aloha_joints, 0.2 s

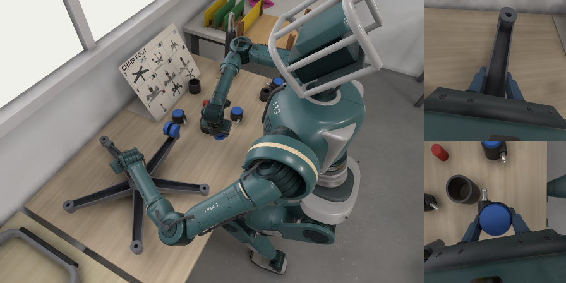R joints 85 8 -104 106 81 -100 0, 342 -45 92, 6 -38 -92, -99 -16 0, 57. L joints 48 41 -56 80 -129 48 15, 637 245 54, 62 -21 -76, -31 -95 1, 41. Torso joints 230. Base. Camera 39 607 955, 28 -54 -79, -89 -46 0
[0.845, 0.722, -0.975, 1.389, -2.256, 0.840, 0.262, 0.37, 1.490, 0.148, -1.823, 1.854, 1.422, -1.739, 0.005, 0.52, 0.230, 0.000, 0.000, 0.000]

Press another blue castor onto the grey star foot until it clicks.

[0.845, 0.722, -0.975, 1.389, -2.256, 0.840, 0.262, 0.28, 1.490, 0.147, -1.823, 1.853, 1.422, -1.740, 0.005, 0.43, 0.230, 0.000, 0.000, 0.000]
